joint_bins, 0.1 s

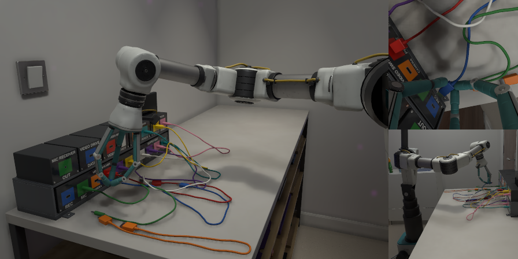R joints 92 31 -73 87 -106 89 110, 667 -40 76, 28 11 -95, -54 84 -7, 9, tips 0 -17 199, 5 5 197, -6 7 198. Torso joints 246. Base. Camera 199 549 393, 37 -89 -25, -93 -38 -1

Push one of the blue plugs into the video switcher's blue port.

129 120 126 123 123 131 145 0 128 128 128 128 128 128 128 128 128 128 128 128 128
